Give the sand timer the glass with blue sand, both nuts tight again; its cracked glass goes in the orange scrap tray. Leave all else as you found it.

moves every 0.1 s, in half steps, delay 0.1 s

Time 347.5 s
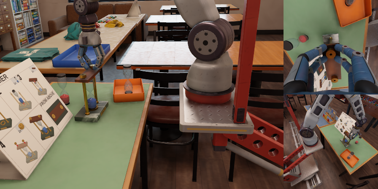C523 R444586546500600500599500483019t519483646i518518646m482517647r482482647e505460510

R500500500500380500500
R500500500500376500500
R502500501500374500500
R500500500500374500500
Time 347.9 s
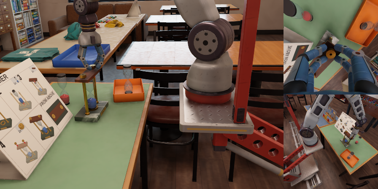C523 R445586546500600500576500565018t519483646i518517646m482517647r482483647e505460510

R500500500500374500500
R500500500500374500500
R500500500500374500500
R500500500500374500500
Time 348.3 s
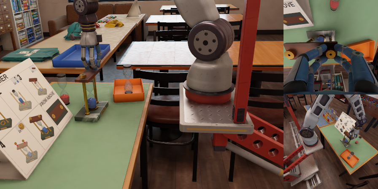C523 R445586546500600500497500600018t519483646i518517646m482517647r482483647e505460510

R500500500500374500500
R500500500500374500500
R500500500500374500500
R500500500500374500500
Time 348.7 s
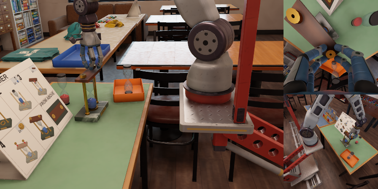C523 R445586546500600500420500560018t519483646i518517646m482517647r482483647e505460510

R500500500500374500500
R500500500500374500500
R500500500500374500500
R500500500500374500500
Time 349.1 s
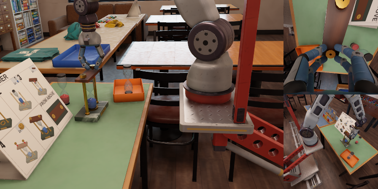C523 R445586546500600500403500475018t519483646i518517646m482517647r482483647e505460510

R500500500500374500500
R500500500500374500500t500501500i500499500m500498500r500502500
R500500500500374500500t500505500i500496500m500495500r500505500
R500500500501374498500r500505500
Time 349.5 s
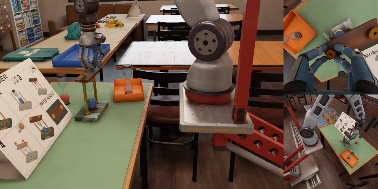C523 R445586546500600500459500409016t519485646i518516646m482516647r482484647e505460510

R500500500501374498500t500505500i500496500m500495500r500506500
R500500500500374500500t500505500i500496500m500495500r500506500
R500500500500374500500t500505500i500496500m500495500r500506500
R500500500500382500500t500505500i500496500m500495500r500506500
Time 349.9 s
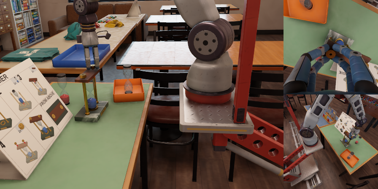C523 R445586546500600500546500411004t519491647i518511646m482510647r482491647e505460510

R500500500500424500500t500505500i500495500m500495500r500505500
R500500500500470500500t500499500i500495500m500496500r500501499
Rt499502499i500495498m500495498r500507497
Rt499506497i500490495m500490495r500512494
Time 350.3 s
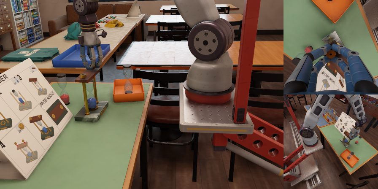C523 R445586545500600500573500432000t519494646i518508647m482506647r482492647e505460510

R500500500500508500500t499505498i500494497m500493497r500510496
R500500500500550500500r500509497
R500498500500596500500
R500498500500620500500
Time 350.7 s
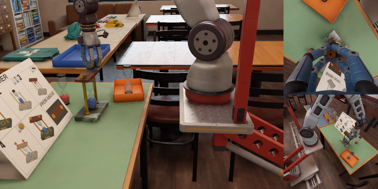C523 R445586546500600500546500411000t519494646i518507646m482506647r482494647e505460510

R500500500500626500500t500505498i500494497r500509496
R500500500500626500500t500506498i500493497m500491496r500510496
R500500500500626500500i500492497r500511495
R500500500500626500500
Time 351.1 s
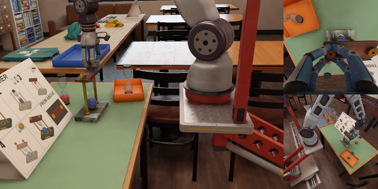C523 R445587546500600500460500408000t519495646i518507646m482506647r482494647e505460510

R500500500500626500500
R500500500500626500500
R500500500500626500500
R500500500500626500500
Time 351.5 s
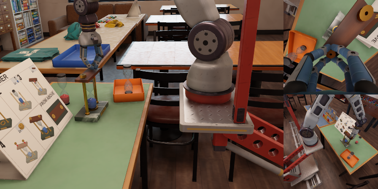C523 R445587546500600500403500474000t519495647i518507646m482506647r482494647e505460510

R500498500500626500500
R500498500500628500500
R500500500500628500500
R500500500500626500500
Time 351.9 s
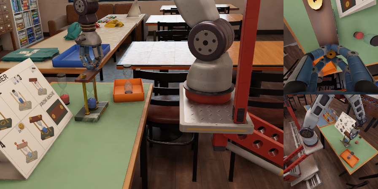C523 R445587546500600500420500560000t519495647i518507646m482506647r482494647e505460510

R500498500500626500500
R500498500500626500500
R500500500502626501500
R500500500502626501500
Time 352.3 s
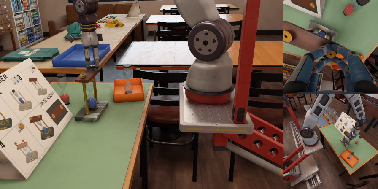C523 R445587546500600500496500600000t519495647i518507646m482506647r482494647e505460510

R500498500500626500500
R500498500500626500500
R500500500500626500500
R500498500500626500500
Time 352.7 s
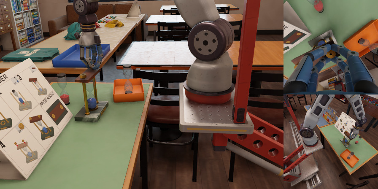C523 R445587545500600500576500565000t519495647i518507646m482506647r482494647e505460510

R500498500500626500500
R500498500500626500500t500502498i500496498m500495497r500505497
R500500500500618500500t500494500i500504500m500504499r500496499
R500498500500576500500t500489500i500509500m500510499r500489499
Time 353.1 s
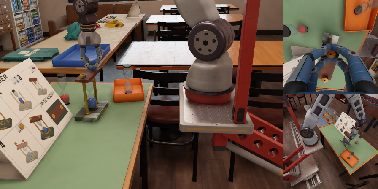C523 R445587546500600500599500483000t519493646i518508646m482507647r482494647e505460510

R500498500500530500500t499489500i500510500m500510500r500488500
R500498500500506500500i500509500m500509500r500489500
Ri500504500m500504500r500496500
Ri500501500m500501500
